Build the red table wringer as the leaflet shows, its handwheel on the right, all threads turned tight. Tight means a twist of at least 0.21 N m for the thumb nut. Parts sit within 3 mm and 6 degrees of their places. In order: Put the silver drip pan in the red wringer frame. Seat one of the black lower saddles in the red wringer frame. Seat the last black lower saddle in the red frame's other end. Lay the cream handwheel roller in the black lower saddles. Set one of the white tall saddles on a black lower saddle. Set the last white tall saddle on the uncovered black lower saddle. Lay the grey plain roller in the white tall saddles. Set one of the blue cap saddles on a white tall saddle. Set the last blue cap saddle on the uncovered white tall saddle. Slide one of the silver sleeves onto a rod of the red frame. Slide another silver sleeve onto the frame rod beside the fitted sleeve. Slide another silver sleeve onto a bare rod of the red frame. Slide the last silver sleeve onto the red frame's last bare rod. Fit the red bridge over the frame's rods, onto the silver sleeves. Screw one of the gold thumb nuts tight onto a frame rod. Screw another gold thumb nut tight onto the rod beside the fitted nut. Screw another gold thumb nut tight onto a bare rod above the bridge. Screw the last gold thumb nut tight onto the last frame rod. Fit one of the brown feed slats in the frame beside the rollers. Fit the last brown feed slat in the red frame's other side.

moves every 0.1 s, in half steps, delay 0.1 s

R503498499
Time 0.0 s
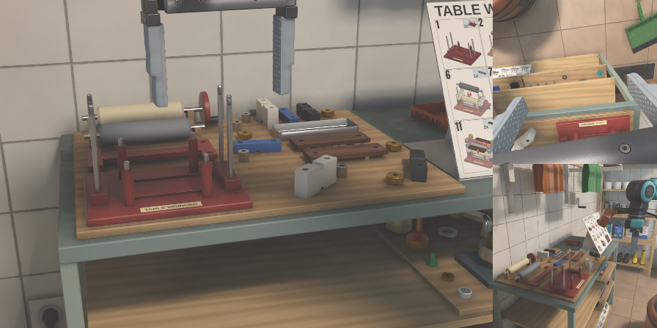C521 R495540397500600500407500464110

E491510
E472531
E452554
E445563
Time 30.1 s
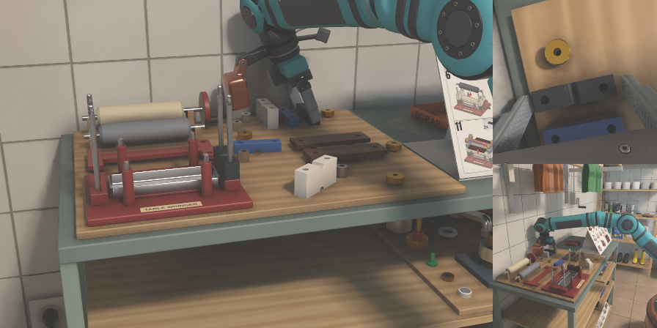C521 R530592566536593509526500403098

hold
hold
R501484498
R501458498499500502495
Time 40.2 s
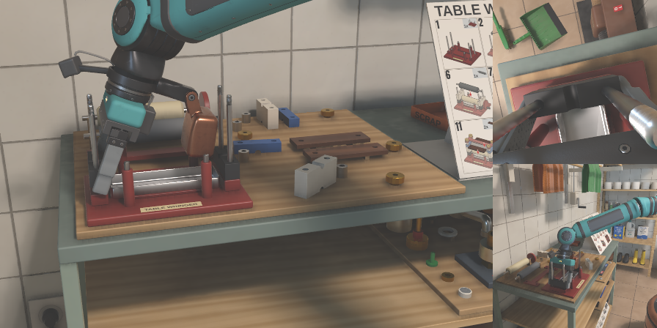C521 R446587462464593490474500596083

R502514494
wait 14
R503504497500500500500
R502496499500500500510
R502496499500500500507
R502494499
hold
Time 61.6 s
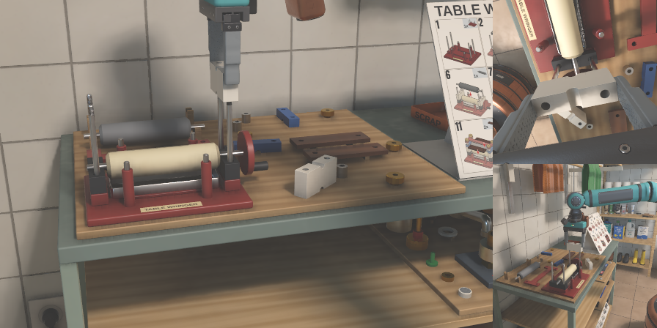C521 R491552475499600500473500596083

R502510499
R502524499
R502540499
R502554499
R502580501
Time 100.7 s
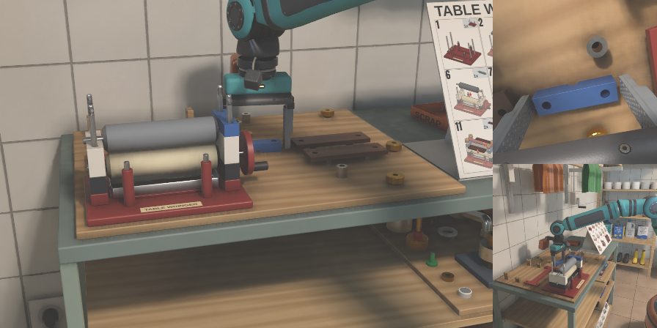C521 R504594517500600500401500486094

hold
hold
R502496498
R502482498500500500494
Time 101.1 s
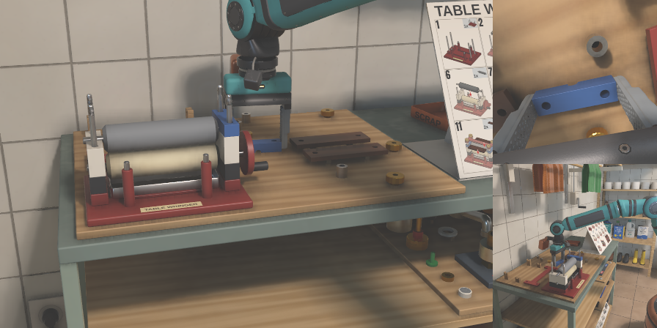C521 R504594517500600500401500486083

R501456496500502500500
R493422491500506500500
R481392479500516500500
R466378463500526500500
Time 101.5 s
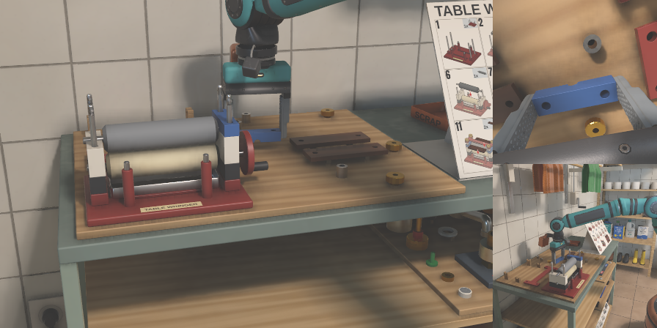C521 R503585516500600500401500489083

R449376448500536500500
R440388438500544500500
R433404433500548500500
R431418431498550500500
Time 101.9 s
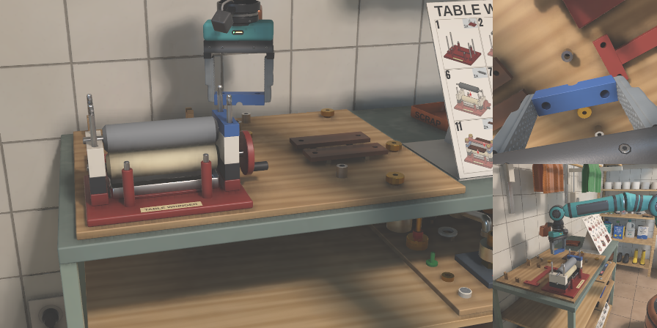C521 R493567507500600501401500512083

R429428430498552500500
R429438430498552500500
R429446428500552500500
R429452430500552500500
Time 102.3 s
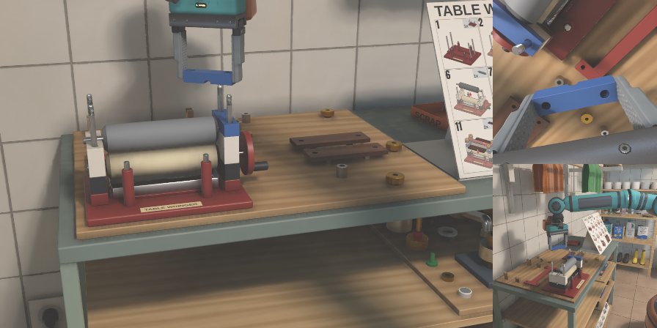C521 R482556497500600500408500540083

R429458428500552500500
R429464429498552501500
R429466429498552501500
R429472428498550501500
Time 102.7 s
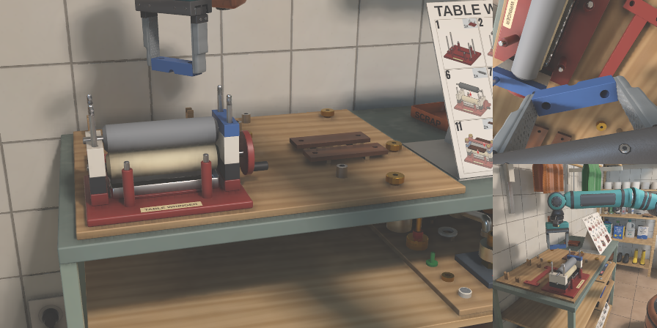C521 R470551485500600500424500565083

R429474429500550500500
R430482429500550500500
R429486430500552500500
R430496430499552502500
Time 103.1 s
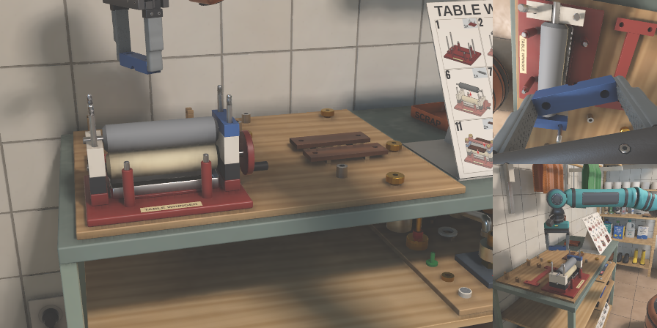C521 R458548474501600500446500584083

R431506429499552502500
R440520438499544502500
R453532453500534500500
R473534470500522500500
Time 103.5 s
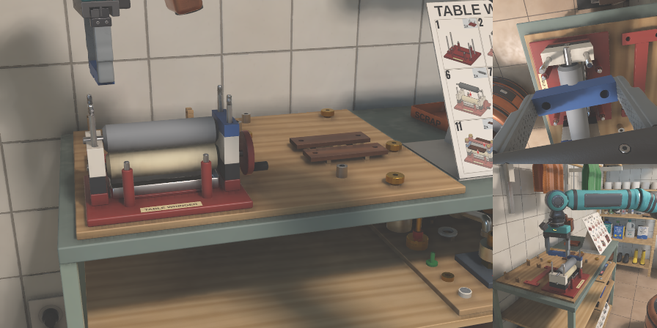C521 R448550464500600500469500595083

hold
R498510493
hold
hold
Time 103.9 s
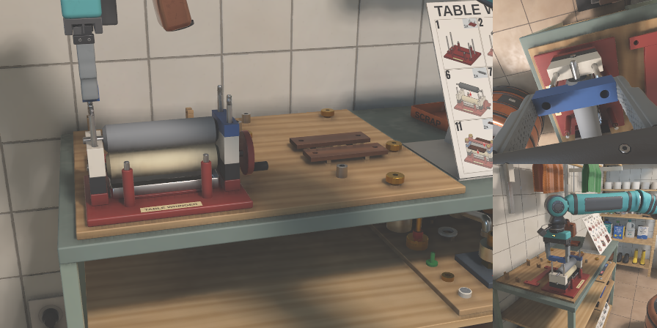C521 R446554462500600500474500597083

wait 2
R500500500
R500504500
R500508500
R500510500
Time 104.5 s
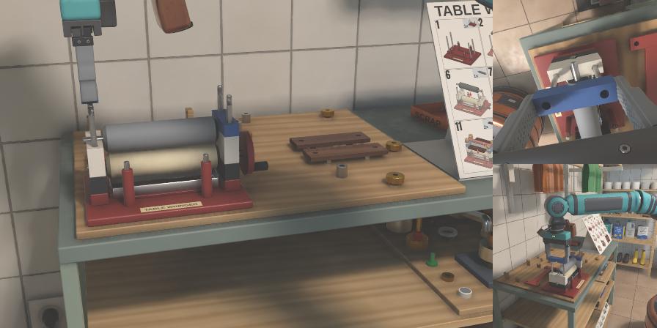C521 R445555462500600500474500597083

R502510499
R502510499
hold
hold
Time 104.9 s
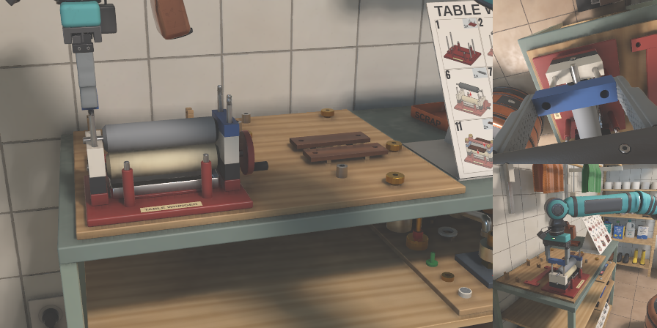C521 R445557462500600500474500597083

hold
R502498499
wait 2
R502508499
R502522499
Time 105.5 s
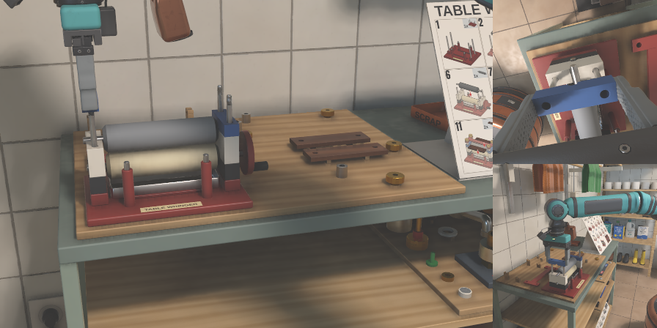C521 R445557462500600500474500597083

R502536499
R502544499
R502554501
R502546499
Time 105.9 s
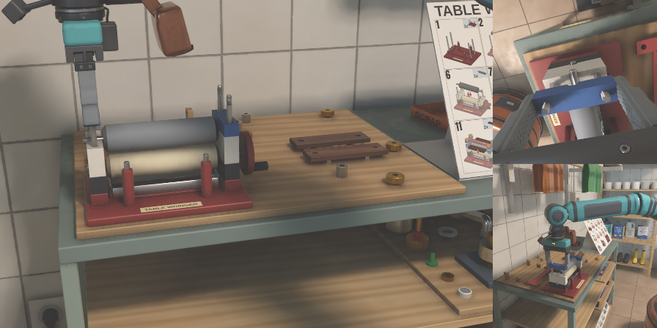C521 R445565462500600500474500597083

R502534499
R502522499
R502510499
hold
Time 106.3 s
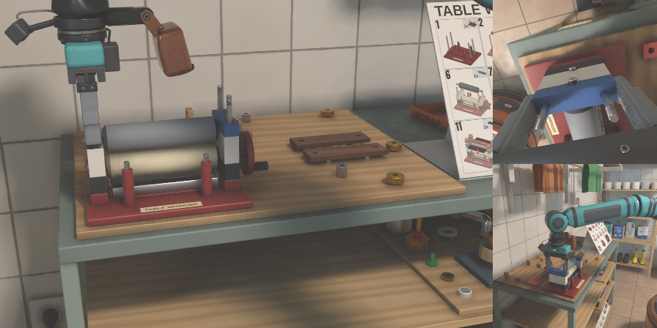C521 R445570462500600500474500597083

hold
hold
R502496499499500502510
R502496499499500502507
hold
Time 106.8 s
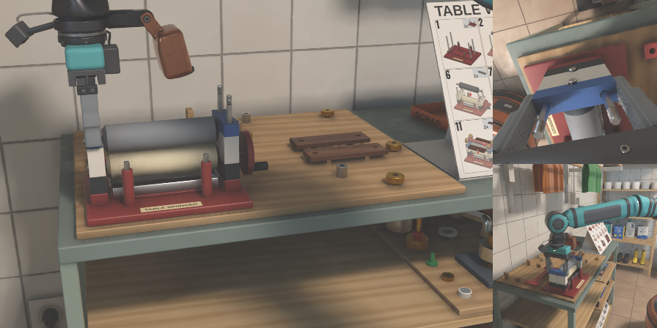C521 R445570462500600500474500597093

hold
R502494501
R502474501
R502448501
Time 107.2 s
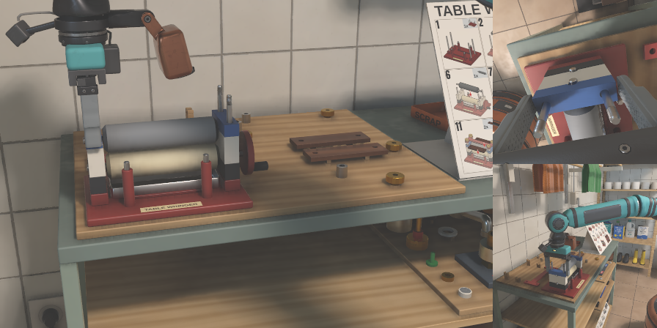C521 R445569462500600500474500597090

R506414502
R514392508
R542402530500502500500
R570428554
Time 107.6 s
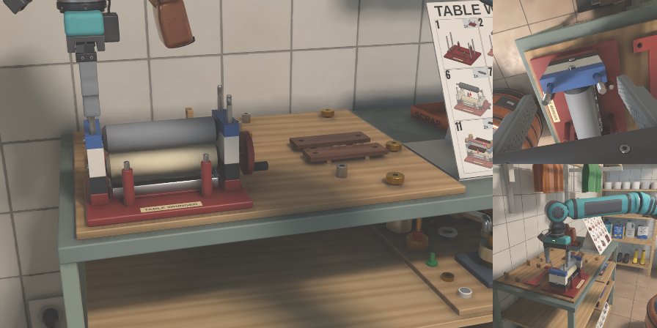C521 R447555464500600500474500597090

R596458573500504500500
R607476582500504500460
R610488584500506500460
R610494586500506500460
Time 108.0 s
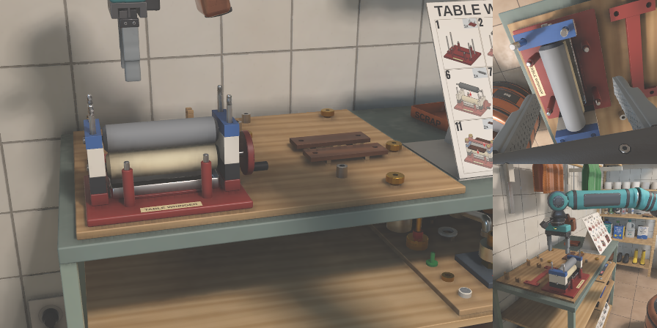C521 R463550476500600499476500597060

R611498587502504500472
R611504586502504499500
R611512587502504498500
R610518586
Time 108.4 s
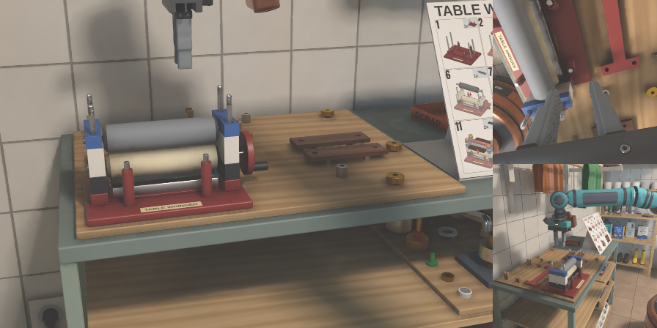C521 R480551490500600500479500598032

R609530583500504500500
R600544577500504500500
R574574554
R543604531
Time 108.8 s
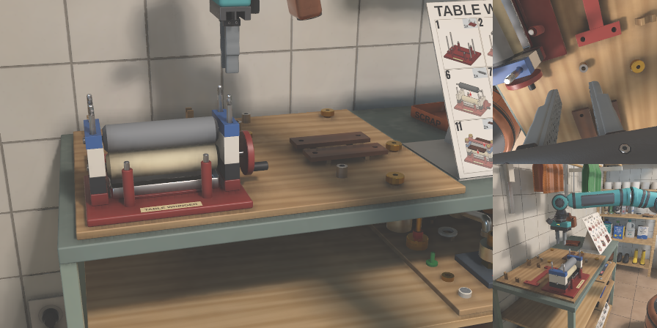C521 R496558503499600500481500598032

R518624512
R507626504
R506608499
R504584499
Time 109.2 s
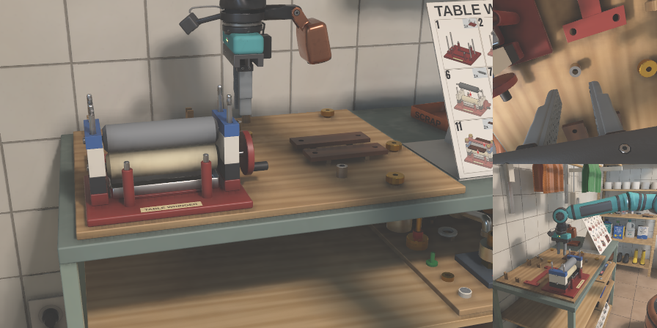C521 R498578505500600500481500598032

R504550499
R502524498
hold
hold
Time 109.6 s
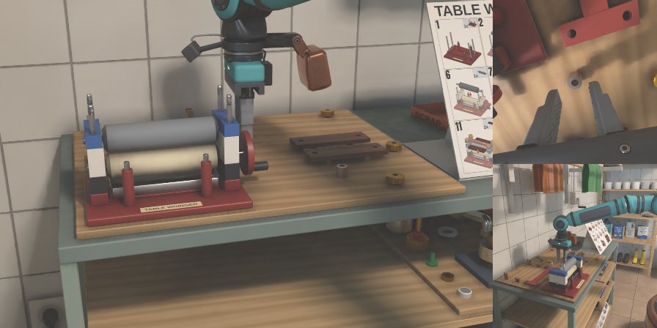C521 R498585505500600500481500598032

hold
R502508498500502500500
R502518500
R502532500
R500538500
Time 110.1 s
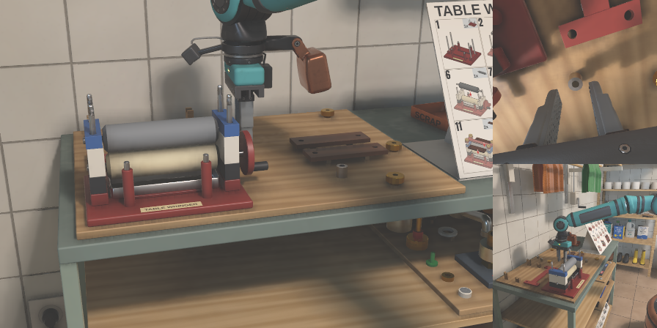C521 R498587505500600500482500598032

R502536498
R502530498
R502518498
R502510500
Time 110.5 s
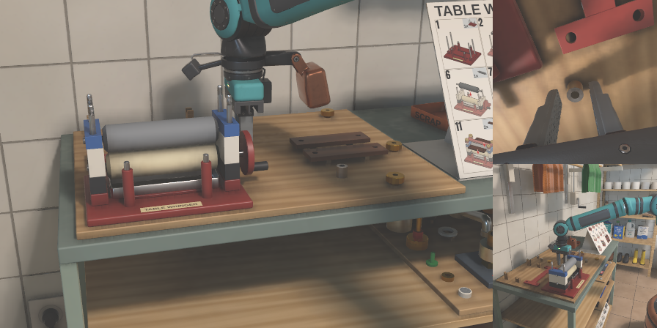C521 R498593505500600500482500598032

hold
hold
R502496498500500500481
hold
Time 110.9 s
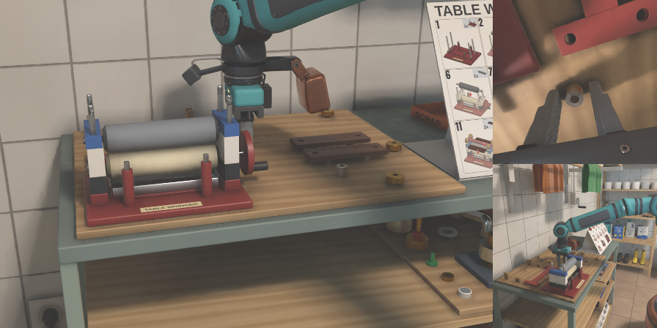C521 R498594505500600500482500598032

hold
hold
R502492498
R502472498500500500495
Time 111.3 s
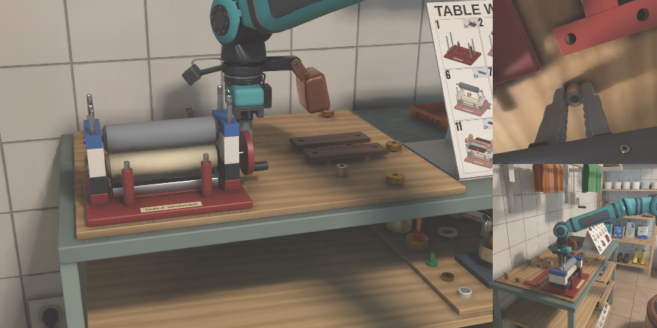C521 R498594505500600500482500598017

R500444498
R499410494
R498382489
R495366481
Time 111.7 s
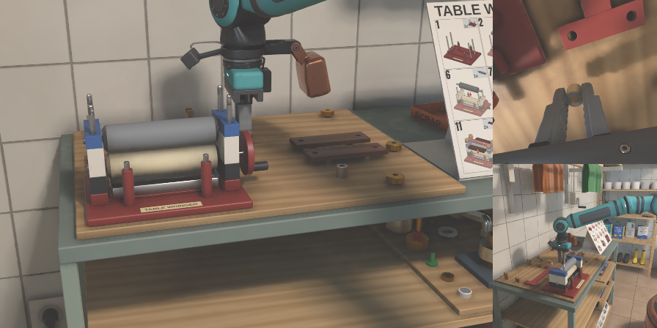C521 R498582504500600500482500598017

R493360470
R486364455
R479372439
R471394417
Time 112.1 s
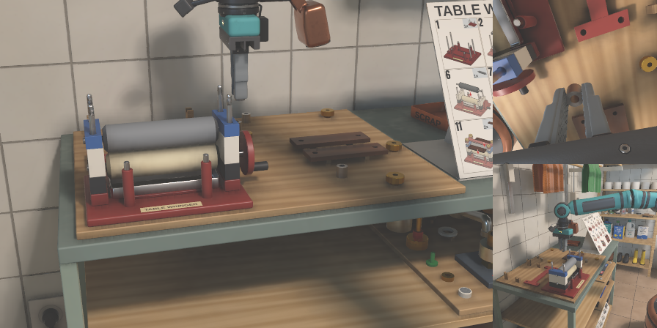C521 R495561498500600500482500598017

R469422405
R472460411
R480496431
R487510459
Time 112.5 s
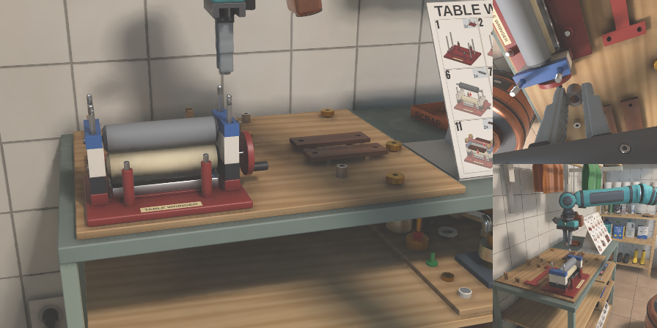C521 R490552484500600500482500598017

R495510481
hold
hold
hold
hold
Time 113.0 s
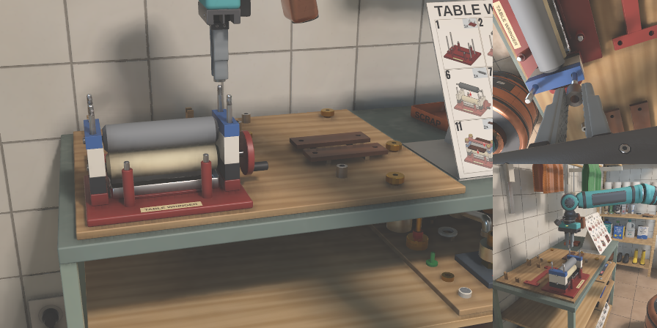C521 R490554482500600500482500598017

R502498498
R502504498
R502508498
R502510498
R502510500
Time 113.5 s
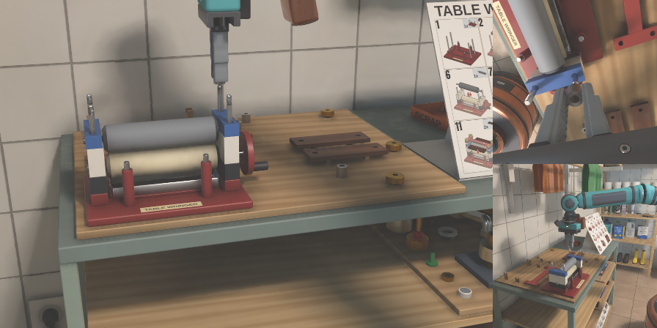C521 R490555482500600500482500598017

R502510500
R502508500
R502504498
hold
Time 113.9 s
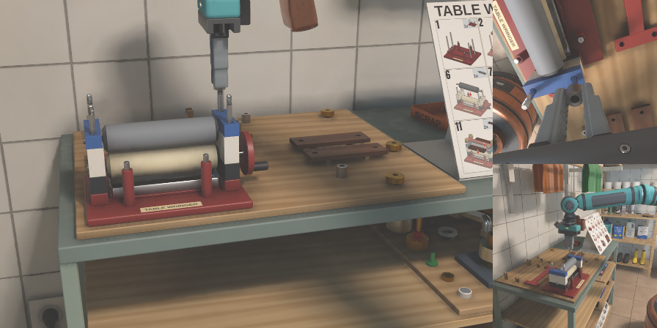C521 R489557482500600500482500598017

hold
hold
R502510498
R502522498
R502536498
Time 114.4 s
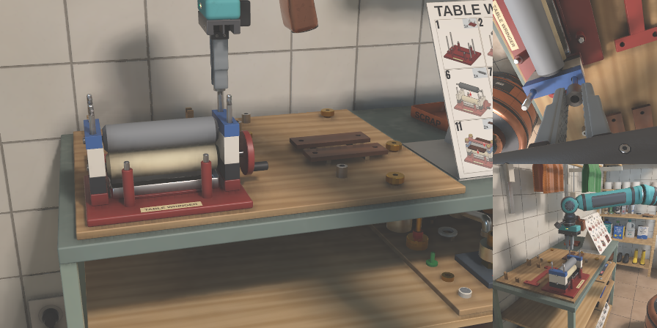C521 R490558482500600500482500598017

R502540498
R502532500
R502522498
hold
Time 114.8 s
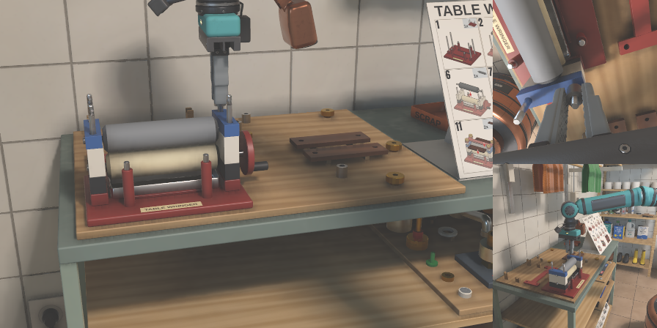C521 R489564482500600500482500598017

hold
hold
hold
R502498500502500500510
R502498500502500500507
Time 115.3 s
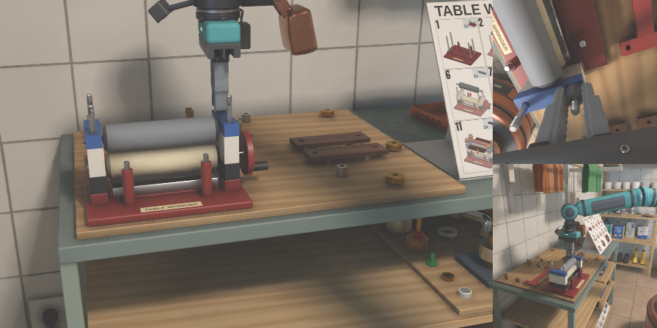C521 R490565482500600500482500598017

hold
R502496498
R502482498
R502458498
